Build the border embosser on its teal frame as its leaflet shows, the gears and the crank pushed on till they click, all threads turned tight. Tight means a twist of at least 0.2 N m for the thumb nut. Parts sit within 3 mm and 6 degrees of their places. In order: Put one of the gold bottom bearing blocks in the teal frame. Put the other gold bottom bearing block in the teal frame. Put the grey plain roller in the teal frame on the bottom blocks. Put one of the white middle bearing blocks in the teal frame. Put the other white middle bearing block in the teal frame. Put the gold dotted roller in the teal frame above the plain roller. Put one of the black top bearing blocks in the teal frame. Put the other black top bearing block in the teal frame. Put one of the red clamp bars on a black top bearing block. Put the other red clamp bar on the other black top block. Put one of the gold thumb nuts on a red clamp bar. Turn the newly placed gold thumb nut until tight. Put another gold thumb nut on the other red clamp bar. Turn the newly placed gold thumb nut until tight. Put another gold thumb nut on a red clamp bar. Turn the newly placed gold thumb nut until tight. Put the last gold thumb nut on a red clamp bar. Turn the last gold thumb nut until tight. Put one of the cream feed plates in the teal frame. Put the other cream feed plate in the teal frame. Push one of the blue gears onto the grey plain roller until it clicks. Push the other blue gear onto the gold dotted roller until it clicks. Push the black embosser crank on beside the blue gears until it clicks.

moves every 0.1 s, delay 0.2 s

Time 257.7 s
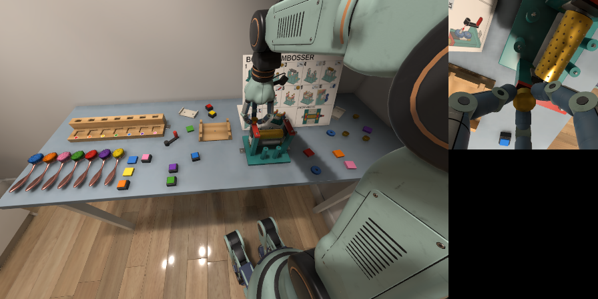C552 R527588354502600500498501400019t500484647i516509647m485509646e544507270

R500500500502558500500
R499500500501559500500
R499500500501559501500
R499500500502559501500t501513493i482492490m514491492
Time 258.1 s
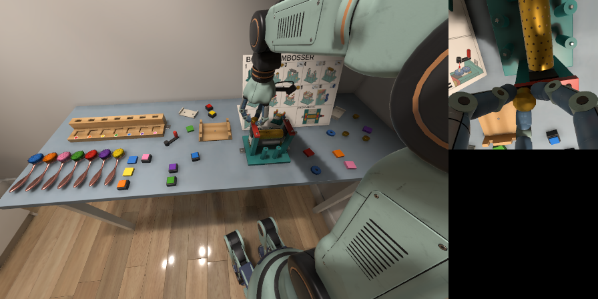C552 R527588354503600501426503432019t500483647i517508646m485509646e544507270

R499500500502560500500
R499500500501560500500
R499500500501559501500
R499500500502560501500
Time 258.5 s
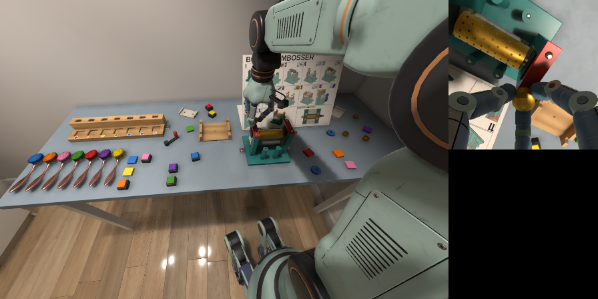C552 R527589353503600500401503514019t500483647i516508646m485508646e544507270

R499500501502560500500
R499500501502560500500
R499500501502559500500
R499500501502559501500
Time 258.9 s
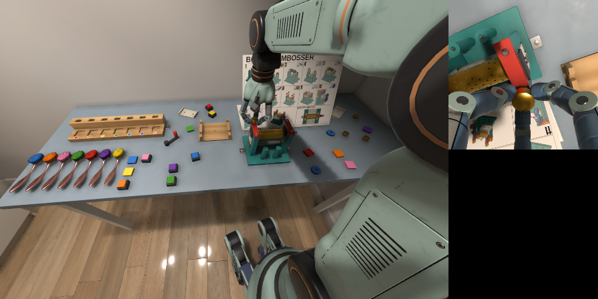C552 R527589353503600500459501591019t500483647i516508646m484508646e544507270

R499500501502559501500
R499500501502560500500
R499500501502559500500
R500500501502559500500
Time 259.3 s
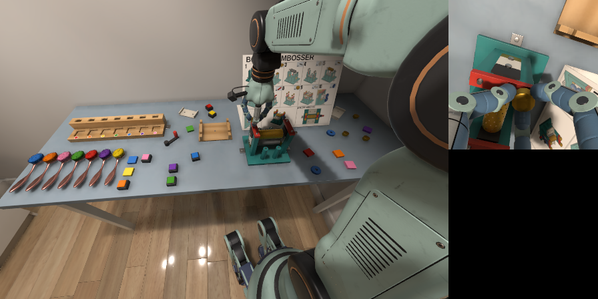C552 R527589353503600500536499593019t500483646i515509646m484508646e544507270

R500500501502559500500t501514494i484491491
R500500501502559500500
R500500501502560500500
R500500501502559500500
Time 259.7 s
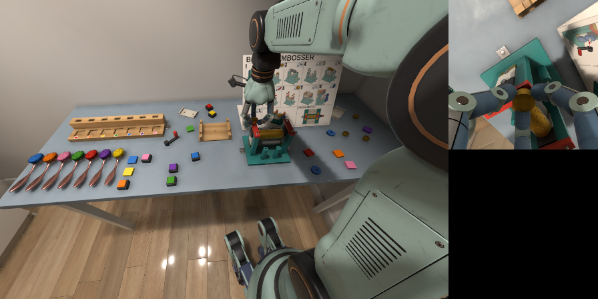C552 R527589353503600500595498531019t500483646i515509646m484508646e544507270

R500500501502559500500
R500500500502560500500t501513494i484490491m516491491
R500500500502558500500
R500500500502554500500
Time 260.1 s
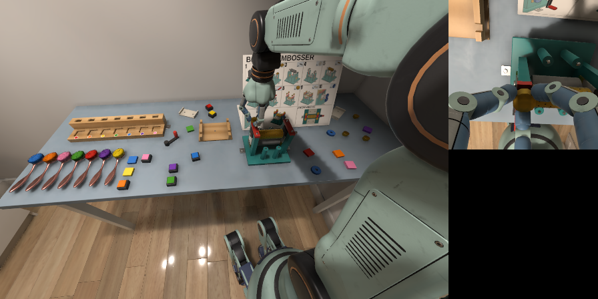C552 R527589353502600500583498445019t500484646i516509646m484509646e544507270

R500500500501534500500
hold
R500500500500502500500
hold
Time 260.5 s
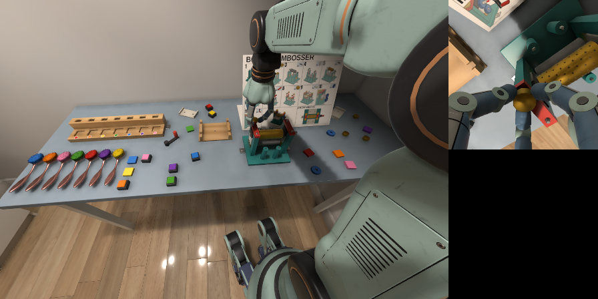C552 R527589354502600500545499411019t500484646i516509646m484509646e544507270

hold
R500499500t501510496i487492494m512493494
R500499500500496500500t500503499i496497498m504497498
R500499500499475500500t500499500i501500500m499501500
R500499500499453499500t500497500i503501500m497502500
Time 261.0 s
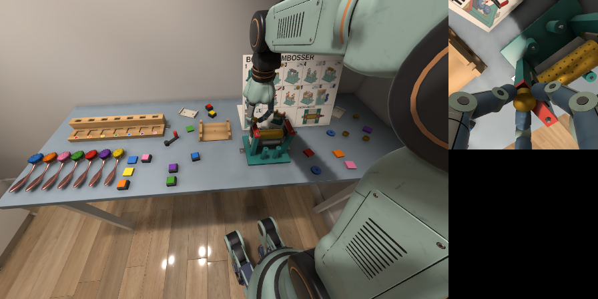C552 R527589354502600501551499414021t500483647i517510647m484509647e544507270

R500500500499443499500t500495500i504502500m496503500
R500500500498442500500t500493500i505503500m496503500
R500500500498440500500t500495500i503502500m497502500
R500500500499441500500m499501500
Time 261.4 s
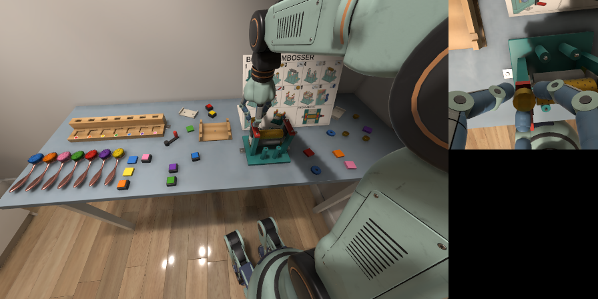C552 R527588354502600500598498481031t500477647i521512647m479512647e544507270

R500500500499441500500
R500500500498440500500
R500500500498441499500
R500500500498441499500
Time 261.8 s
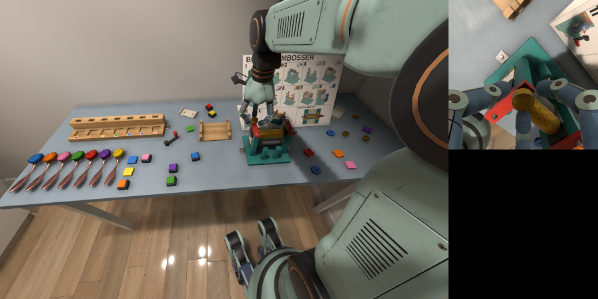C552 R527588354502600501583498556033t500475647i522512647m479512647e544507270

R500500500498441500500
R500500500498442500500
R500500500499441500500
R500500500499440500500
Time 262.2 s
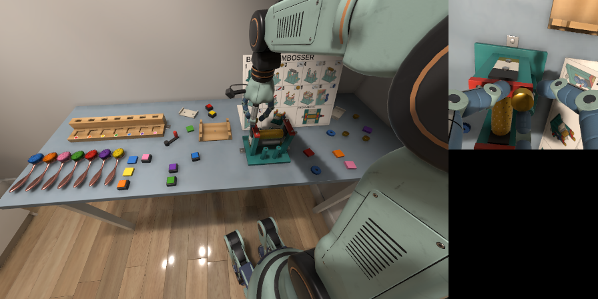C552 R527588353502600500510499599033t500475647i522512647m479512647e544507270

R500500500498441499500
R500500500498441499500
R500500500498441500500
R500500500498441500500
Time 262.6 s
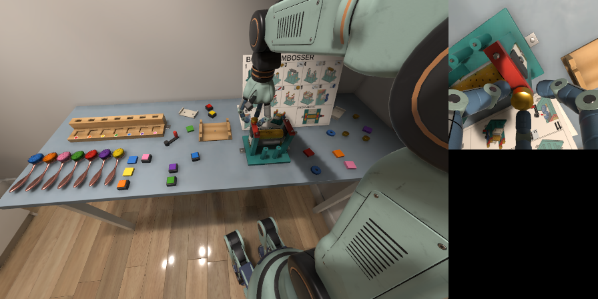C552 R527588353503600501428501569033t500475647i522512647m479513647e544507269

R500500500499441499500
R500500500499441499500
R500500500498441500500
R500500500498441500500
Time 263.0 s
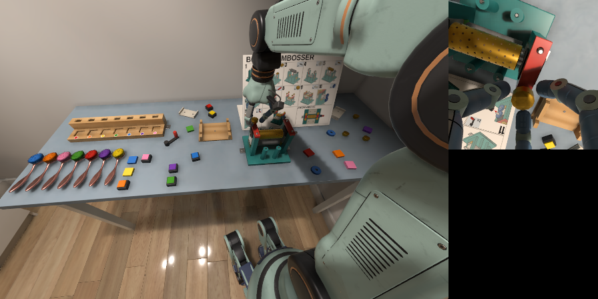C552 R527588354503600501401503488033t500475647i522512647m479513647e544507269

R500500500499440500500
R500500500499441499500
R500500500498441499500
R500500500498444500500t500505500i495497500m504497500
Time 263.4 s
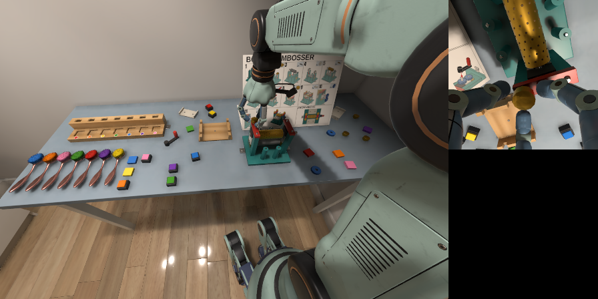C552 R527588354502600501446502416033t500475647i522512647m479513647e544507269

R500500500499466500500
Rt500505500i495497500m504497500
R500500500500498500500t500505500i495497500m505497500
Rt500505500i499500500m505498500
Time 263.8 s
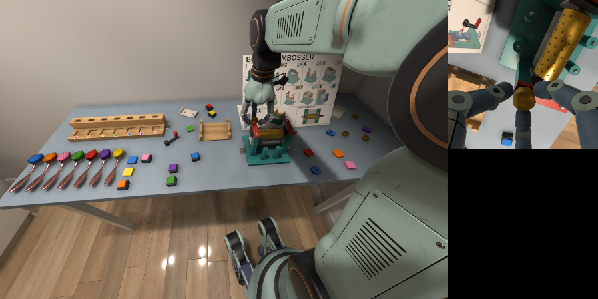C552 R527588353503600500497500400025t500480647i518510647m482510647e544507270

Rt500501500i499500499m502499500
Rt500505498i492495496m506496497
Rt500509495i486492493m511493493
R500500500501504500500t500510495i486492493m512493493
R500500500501525500500
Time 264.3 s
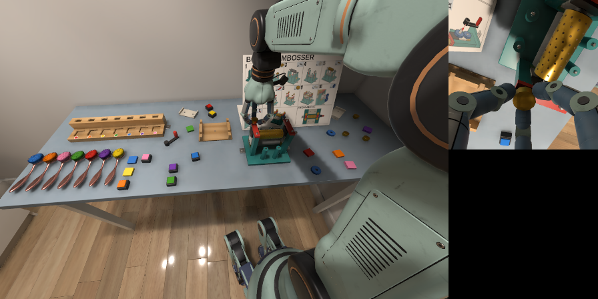C552 R527588353502600500498500400020t500482647i517509647m484509647e544507270

R500500500501547500500
R500500500501557500500i486492493
R500499500502558500500t500511495i484492492m513492493
R500499500502560501500t500512494i483491491m515491492
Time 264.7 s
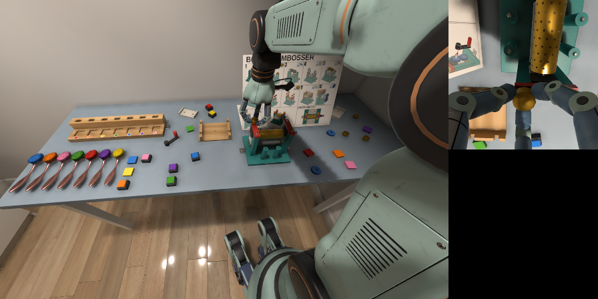C552 R527589353503600500434502425020t500483647i517509647m485509646e544507270

R500500500502559501500t500513494i482491491m516491491
R499500500502560500500
R499499500501559500500m515491491
R499499500501559501500
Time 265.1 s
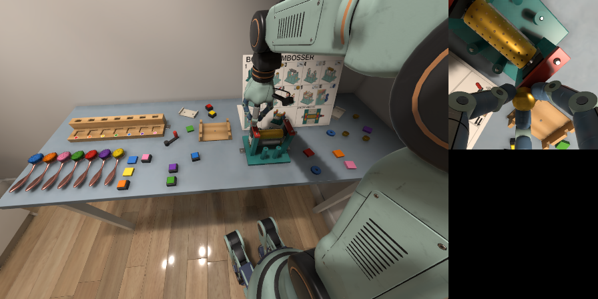C552 R527589353503600501400503493019t500482647i516508647m485508646e544507269

R499500500502559501500
R499500500502559500500
R499499501502560500500
R499499501502559500500
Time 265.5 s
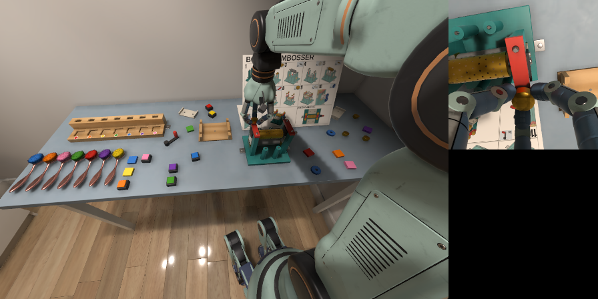C552 R527589353503600500440501580019t500482647i516508646m484508646e544507270

R499500501502559500500
R499500501502559501500
R500499501502559501500
R500499501502558500500i485492492m517492491
